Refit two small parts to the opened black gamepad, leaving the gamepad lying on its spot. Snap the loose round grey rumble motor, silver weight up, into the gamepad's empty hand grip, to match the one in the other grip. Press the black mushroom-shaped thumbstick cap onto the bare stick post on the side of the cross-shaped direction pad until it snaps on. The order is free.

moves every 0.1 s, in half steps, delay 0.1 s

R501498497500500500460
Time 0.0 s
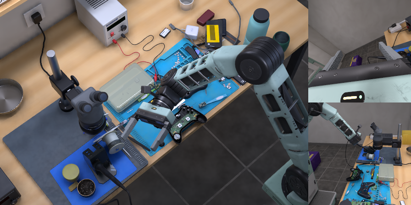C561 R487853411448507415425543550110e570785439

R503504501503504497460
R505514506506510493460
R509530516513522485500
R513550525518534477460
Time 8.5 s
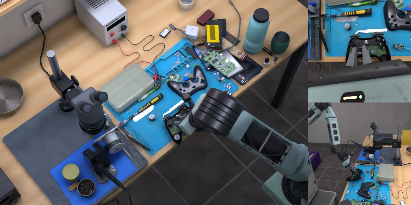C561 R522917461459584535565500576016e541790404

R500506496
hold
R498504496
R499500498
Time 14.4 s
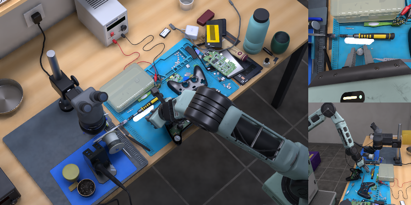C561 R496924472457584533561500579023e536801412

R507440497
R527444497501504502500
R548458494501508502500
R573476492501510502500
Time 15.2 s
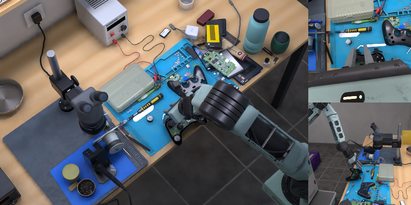C561 R516910470459582539568500573023e544787407

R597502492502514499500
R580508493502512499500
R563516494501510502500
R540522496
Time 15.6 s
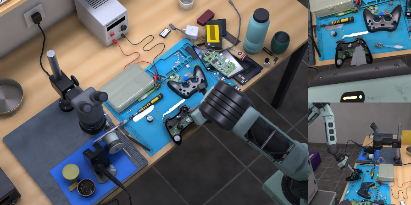C561 R536911469462582544575499567000e544787407

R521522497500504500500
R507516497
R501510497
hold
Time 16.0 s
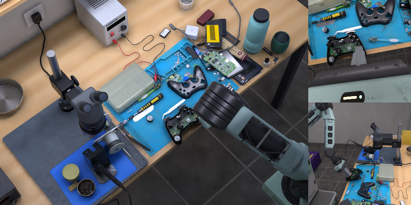C561 R541915468463581545577499564000e541792409

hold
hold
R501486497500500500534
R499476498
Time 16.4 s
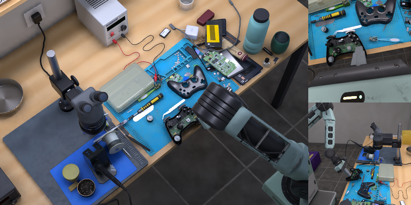C561 R541916468463582545577499564000e541792409

R495476498
R482482499500496500500
R453490499500492500500
R427496498499488498500
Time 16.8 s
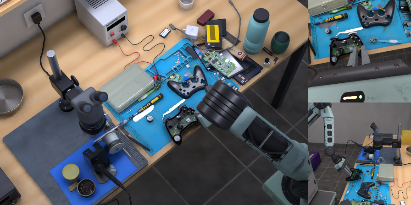C561 R540912468463582544576499565026e543788408

R404498497497484499500
R392498498497484499500
R387498498497484499500
R391500496499482498500
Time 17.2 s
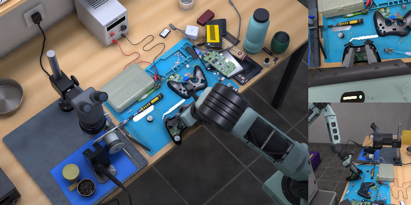C561 R521912468459582539569500572034e543788406

R406502496499484498500
R424508497498488501500
R449514499498492501500
R475520498
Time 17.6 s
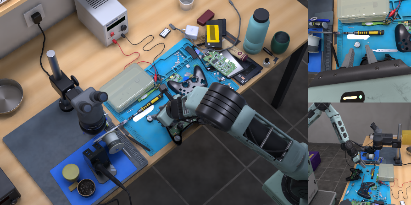C561 R501913468456583534561500579034e542790408

R490516498500498500500
R497508497
R502502499
R502500499
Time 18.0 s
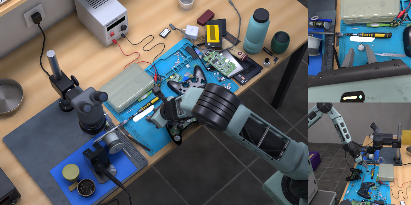C561 R497916468456584532560500580034e540793409

hold
hold
hold
R497510503
R494522505
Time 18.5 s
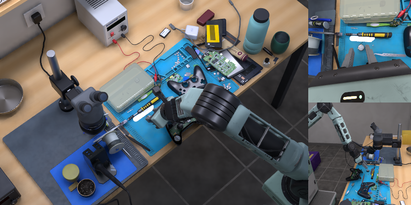C561 R497917468456584532560500580034e540794409

R491530509
R490528507
R492522506
R493514503
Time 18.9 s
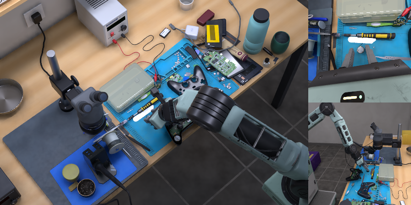C561 R496922470456584532560500580034e537799411

R495508502
R498504501
hold
hold
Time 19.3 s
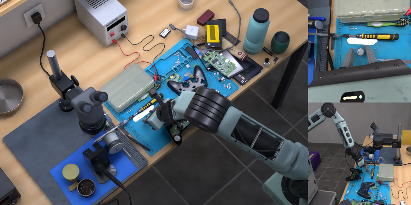C561 R494925470456584532560500580034e535802412

R502496499500500500466
hold
R501498497
hold
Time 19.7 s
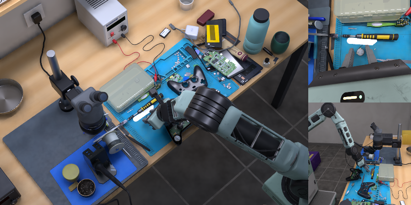C561 R495925471456584532560500580034e535801412

hold
hold
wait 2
R500484500
R500468500
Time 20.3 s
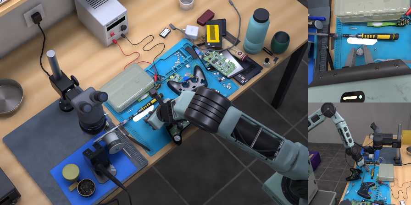C561 R494925470456584532560500580023e535802412

R504448498
R510438498
R530442498501504502500
R553458496501508502500
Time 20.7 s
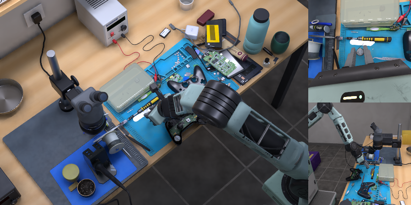C561 R496914470456583533560500580023e541794412

R577476492503512501500
R595490493503514501500
R606496492503514501500
R609498493501514502500
